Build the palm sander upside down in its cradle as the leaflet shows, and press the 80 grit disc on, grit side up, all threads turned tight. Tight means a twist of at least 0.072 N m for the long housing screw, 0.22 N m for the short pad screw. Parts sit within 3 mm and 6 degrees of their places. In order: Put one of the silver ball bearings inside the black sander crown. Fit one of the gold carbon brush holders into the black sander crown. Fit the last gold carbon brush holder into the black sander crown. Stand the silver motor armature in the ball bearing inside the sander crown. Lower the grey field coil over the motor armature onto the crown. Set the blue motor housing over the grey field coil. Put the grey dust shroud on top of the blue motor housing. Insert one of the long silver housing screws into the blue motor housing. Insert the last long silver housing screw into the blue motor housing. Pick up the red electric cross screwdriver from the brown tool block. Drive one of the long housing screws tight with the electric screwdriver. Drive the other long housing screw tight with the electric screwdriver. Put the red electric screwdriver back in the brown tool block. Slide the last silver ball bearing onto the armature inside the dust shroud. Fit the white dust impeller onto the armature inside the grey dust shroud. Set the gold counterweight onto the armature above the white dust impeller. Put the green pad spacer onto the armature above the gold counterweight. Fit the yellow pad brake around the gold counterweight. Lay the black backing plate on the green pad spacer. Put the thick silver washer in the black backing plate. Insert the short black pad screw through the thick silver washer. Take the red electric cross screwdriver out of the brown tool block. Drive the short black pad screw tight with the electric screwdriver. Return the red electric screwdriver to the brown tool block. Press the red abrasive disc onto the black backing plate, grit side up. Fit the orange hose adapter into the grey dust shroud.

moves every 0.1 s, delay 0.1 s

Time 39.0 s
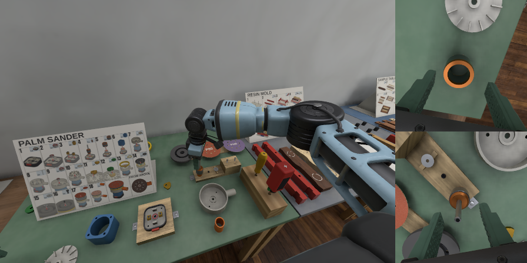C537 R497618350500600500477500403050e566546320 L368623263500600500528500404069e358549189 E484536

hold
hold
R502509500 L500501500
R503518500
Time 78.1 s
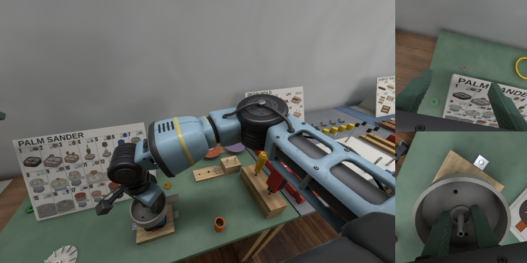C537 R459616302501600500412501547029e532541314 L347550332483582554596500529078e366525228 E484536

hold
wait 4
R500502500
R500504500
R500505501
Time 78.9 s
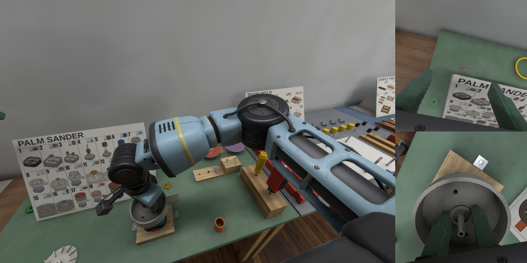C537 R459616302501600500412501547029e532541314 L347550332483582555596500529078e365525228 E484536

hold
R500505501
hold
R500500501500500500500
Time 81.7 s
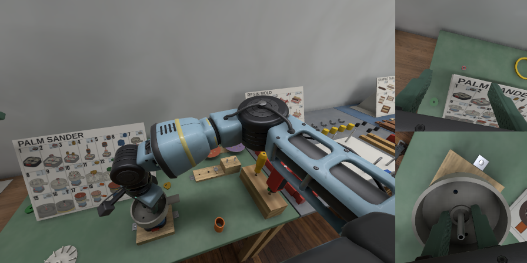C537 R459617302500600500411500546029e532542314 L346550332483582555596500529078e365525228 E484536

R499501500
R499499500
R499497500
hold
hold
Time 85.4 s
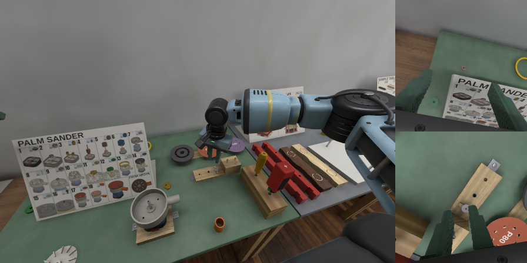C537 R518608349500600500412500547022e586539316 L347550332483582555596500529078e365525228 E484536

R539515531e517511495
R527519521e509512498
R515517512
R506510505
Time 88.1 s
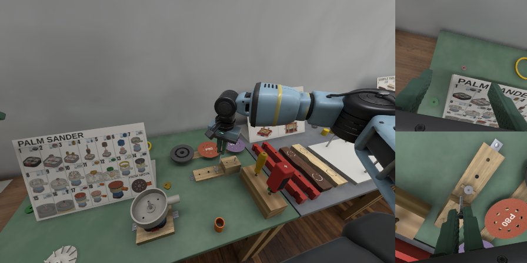C537 R516601348500600500412500548008e583535316 L347550332483582554596500529078e365525228 E484536

R454487466
R454488467500500500500
R454488467e463489503
R453488467
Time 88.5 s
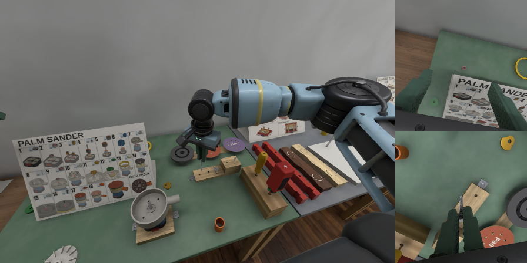C537 R496596333500600500412500548008e568531318 L347550332483582554596500529078e365525228 E484536

R453487467
R454489467500500500500
R455492468e457491494
R457496469
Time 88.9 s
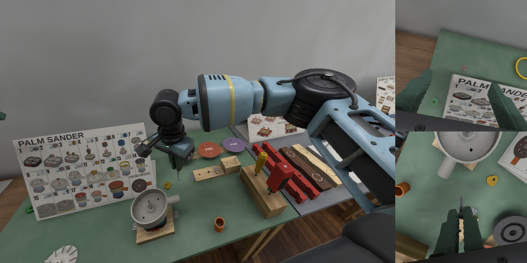C537 R475590318501600500412500548008e549527316 L346550332483582554596500529078e365525228 E484536

R469506477
R481517486
R491522495
R498522499
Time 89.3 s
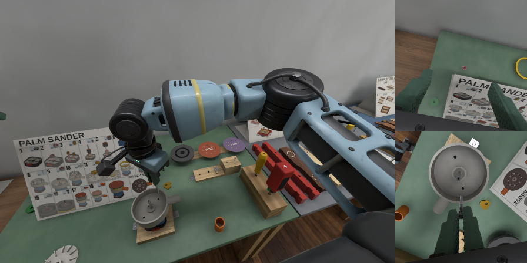C537 R463595309501600500412501548008e539530315 L346550332483582554596500529078e366526228 E484536

R500514500
R500505500
hold
hold
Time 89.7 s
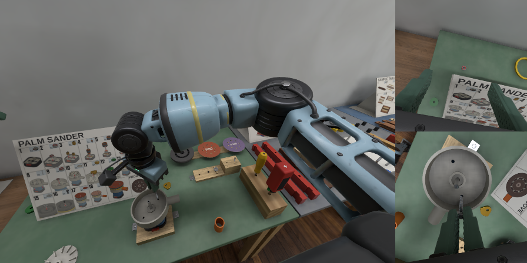C537 R463600309500600500412500548008e539532315 L346550332483582555596500529078e365526228 E484536

hold
R500502501
R500505501499500501500
R500506501
R500505501
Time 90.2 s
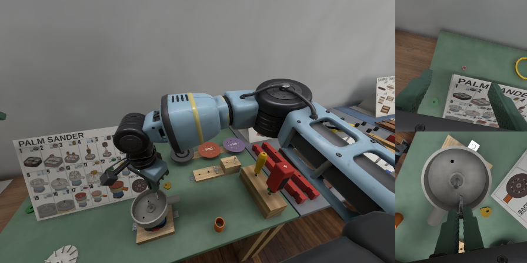C537 R463601310499600499412500548008e539534316 L346550332483582555596500529078e365526228 E484536

R500505501
R500506500
R500506500
R500505500
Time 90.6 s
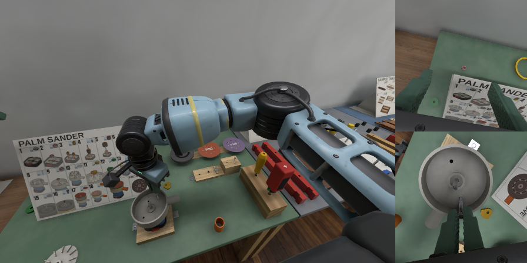C537 R463604310500600499412500548008e539535316 L346550332483582555596500529078e365526228 E484536

hold
hold
hold
R500508500
R500515500e499506501
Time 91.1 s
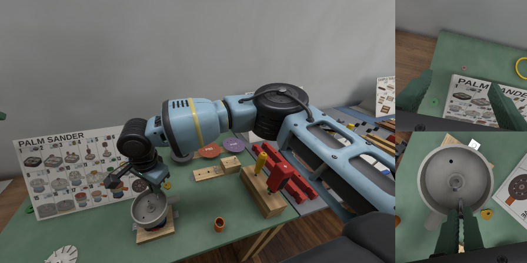C537 R463605310499600499412500548008e539536316 L346550332483582555596500529078e365526228 E484536

R500519500e498507501
R500519500e499510501
R500516500e499509500
R500514500e499506500
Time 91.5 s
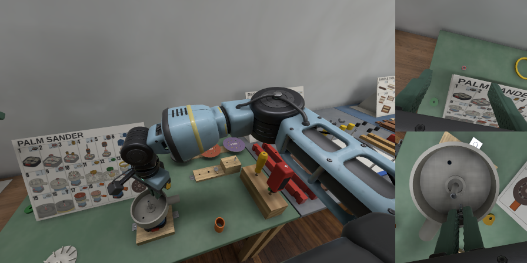C537 R463612309500600499412500548008e538540316 L347549331483582555596500529078e366525228 E484536

R500511500
R500508499
R500503500
hold
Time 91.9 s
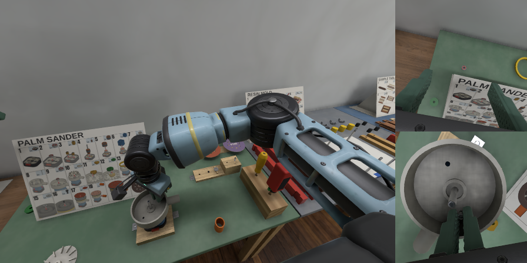C537 R463616309500600499412500548008e538541316 L347550331483582555596500529078e366525228 E484536

hold
hold
R500500500500500500510
R500500500500500500509
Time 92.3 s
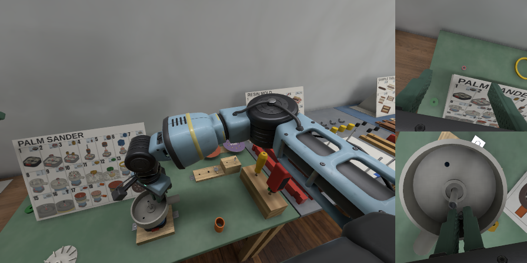C537 R463617309500600499412500548014e538541316 L347550332483582555596500529078e366525228 E484536

hold
hold
R500494500
R500483500
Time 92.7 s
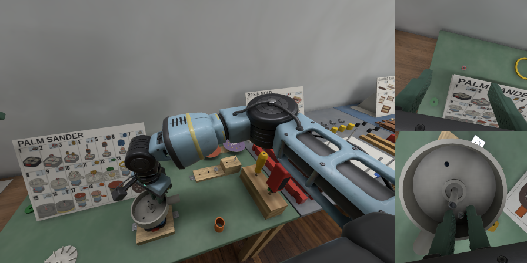C537 R463616309500600499412500548017e538541316 L347550331483582554596500529078e366525228 E484536

R502473502
R506468504
R516471510
R528479519e530486504
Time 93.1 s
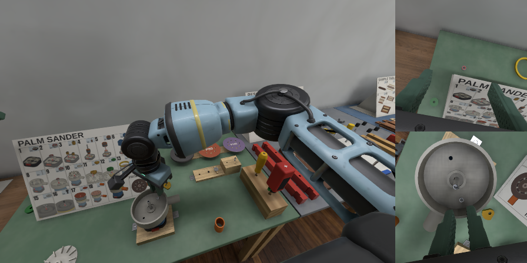C537 R467603312499600499412500548017e543535317 L347550332483582555596500529078e366525228 E484536

R539488526499500500503e539492505
R546497530e544498504
R549503532e547501502
R549507532
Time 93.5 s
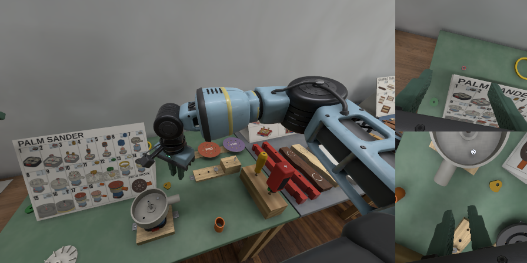C537 R485601325499600499412500548020e562533319 L347550332483582555596500528078e365525228 E484536

R548508532
R548507533
R549507533501500499503e536505494
R549508533e535504492
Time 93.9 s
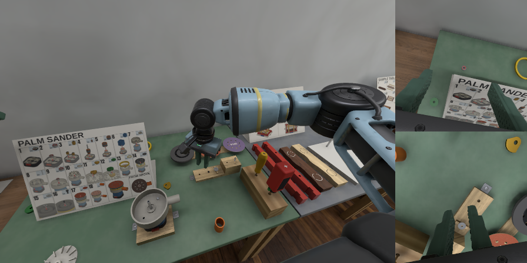C537 R507604340500600499412500548023e580536317 L346550332483582555596500529078e365525228 E484536

R548508532e531505492
R548509532e527507492
R547509532e525507491
R546512531e519507493
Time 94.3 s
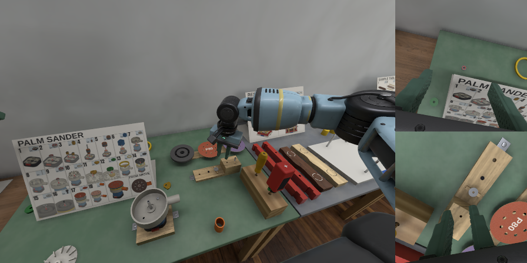C537 R528608354500600500412500548023e592539314 L347549332483582555596500528078e365525228 E484536

R537517525
R525519517
R512515509
R505507503
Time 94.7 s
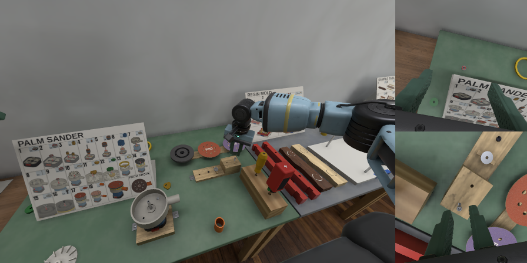C537 R540616362500600500412500548023e596543312 L346550332483582554596500529078e365525228 E484536

hold
hold
R499500500
R500505501
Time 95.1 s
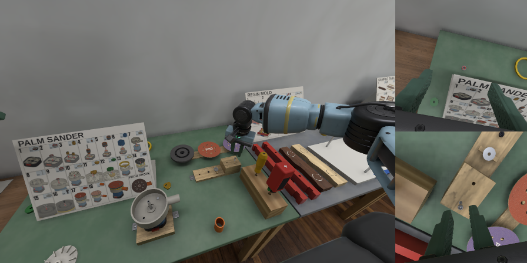C537 R540616362500600500412500548023e596543312 L346550332483582555596500529078e365525228 E484536

R502513501
R502518500
R501517501
R500512500500500500477
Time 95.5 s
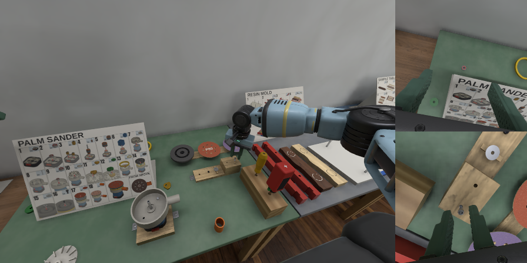C537 R541623363500600500412500548023e596546313 L347550332483582554596500529078e365525228 E484536

R500505500
hold
R500500500
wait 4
R500487500
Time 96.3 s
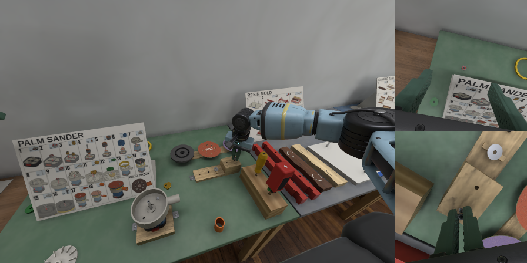C537 R541624363500600500412500548008e595547313 L347550332483582555596500529078e365525228 E484536

R500473500
R500466500e503483498
R499467498e502483498
R490471492e498486500
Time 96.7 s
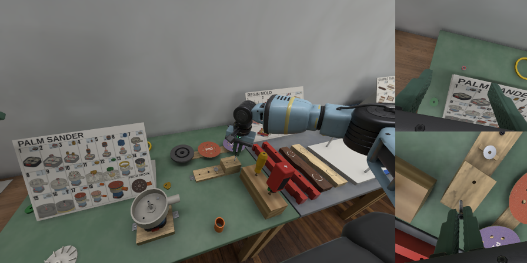C537 R541612363500600500412500548008e597541312 L347550332483582554596500529078e365525228 E484536

R480477485e495487501
R468481476
R459482468
R455483465
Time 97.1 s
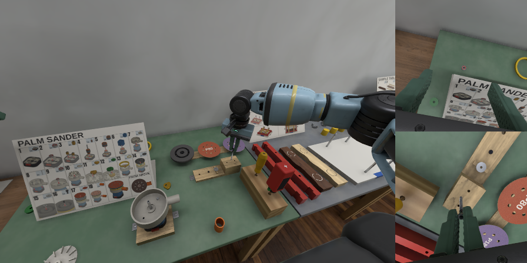C537 R530602354500600500412500548008e593536313 L347550332483582554596500529078e365525228 E484536

R455484465
R454485464e472486507
R453486464
R454486465
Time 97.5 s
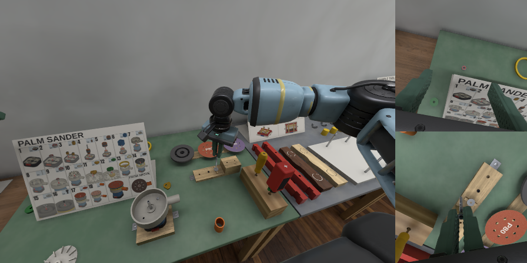C537 R510595338500600500412500548008e581530316 L347550332483582555596500529078e365525228 E484536

R454485465
R454485465e461485502
R454486464
R454486465
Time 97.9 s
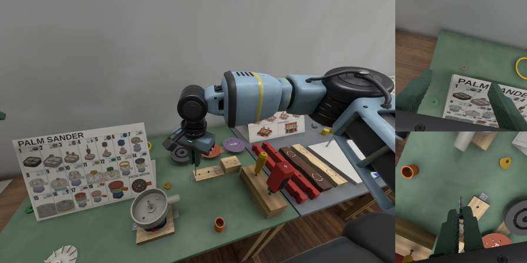C537 R490589322500600500412500548008e564525317 L346550332483582555596500529078e365525228 E484536

R454487465500500500500
R453488465
R454492464e452490489
R457501467501499501500
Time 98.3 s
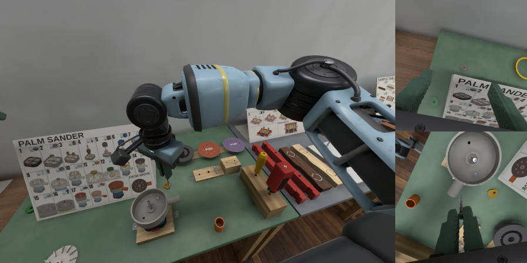C537 R469583306501600499412501548008e543521313 L346550332483582554596500529078e365526228 E484536

R463511472
R475523481
R487532490
R495531497
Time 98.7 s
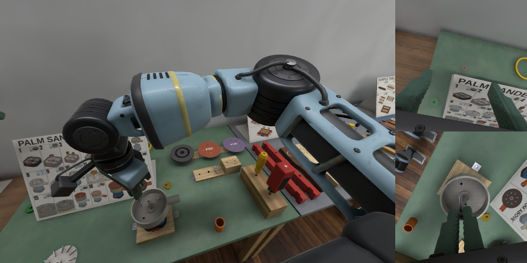C537 R456590295500600500412500547008e530525311 L347550332483582555596500529078e366525228 E484536

R499525500
R500515500
hold
hold
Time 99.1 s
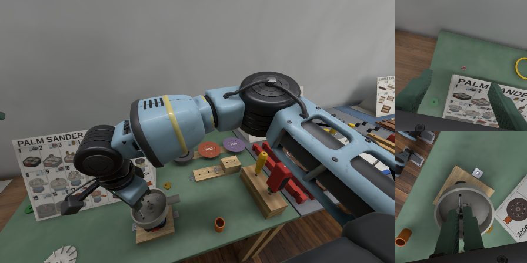C537 R455599295500600500412500547008e529529311 L347550331483582555596500529078e366525228 E484536

R501500500
hold
R501502500499500500500
R501504499498500501500
R501505499
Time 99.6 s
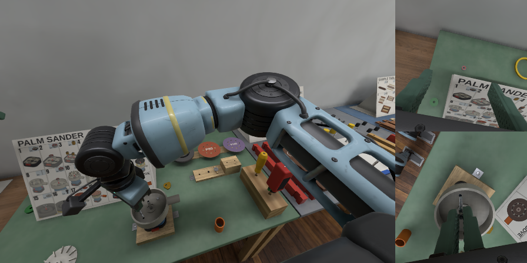C537 R455599294500600499412500547008e530530312 L347550331483582555596500529078e366525228 E484536

R501505500
R501505500
R500506500e500500500
R500506500e500501500
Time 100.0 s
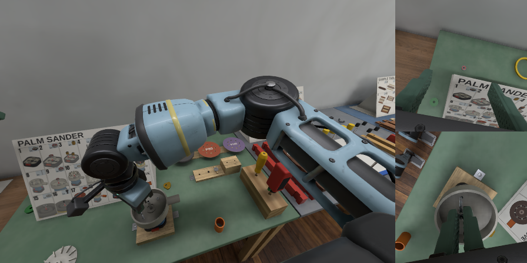C537 R456602294499600498412500547008e530531312 L347550331483582555596500529078e365525228 E484536

R500500500
hold
hold
hold
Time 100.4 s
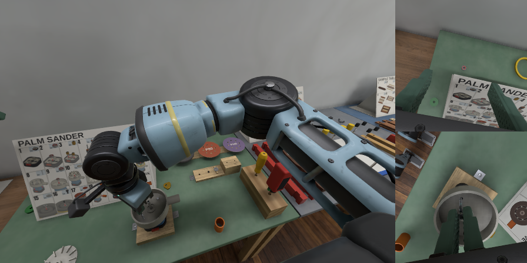C537 R456602294499600498412500547008e530531312 L347550332483582554596500529078e365525228 E484536

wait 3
R500498500
R500496500
hold
hold
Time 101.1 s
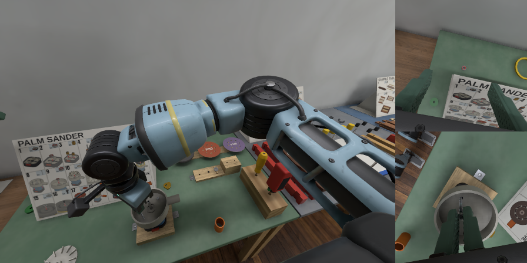C537 R456601294499600498412500547008e530531312 L347550332483582555596500529078e366525228 E484536

hold
R500501500
R500503501500500501500
R500505501
R500506501
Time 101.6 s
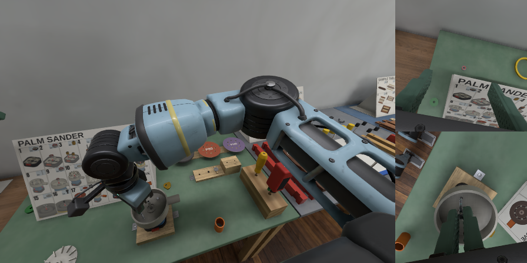C537 R456602295498600498412499547008e530532312 L347550332483582555596500529078e366525228 E484536

R500506500
R500505499
R500505499
R500505500
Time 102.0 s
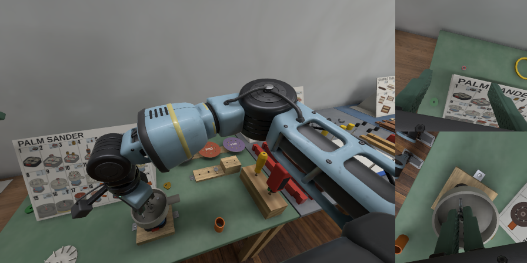C537 R456605295498600498412499547008e530533312 L347550332483582555596500529078e366525228 E484536

R500505501
R500505500
R500505500
R500506500
